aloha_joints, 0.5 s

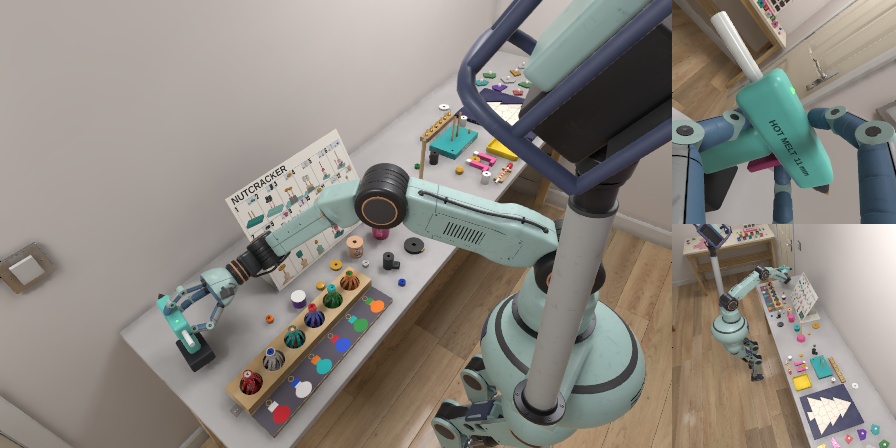R joints -26 61 64 107 56 -71, 600 526 170, 18 97 -15, 91 -11 41, 59, tips 0 -38 146, 29 16 146, -37 19 146. Torso joints 282. Base. Camera -56 686 970, 49 -53 -70, -77 -63 -6
[-0.448, 1.071, 1.122, 1.876, 0.976, -1.232, 0.41, 0.000, -0.038, 0.146, 0.029, 0.016, 0.146, -0.037, 0.019, 0.146, 0.282, 0.000, 0.000, 0.000]

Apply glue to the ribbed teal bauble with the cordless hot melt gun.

[-0.447, 1.144, 1.094, 1.918, 0.980, -1.372, 0.31, 0.000, -0.032, 0.145, 0.027, 0.012, 0.145, -0.031, 0.017, 0.145, 0.282, 0.000, 0.000, 0.000]
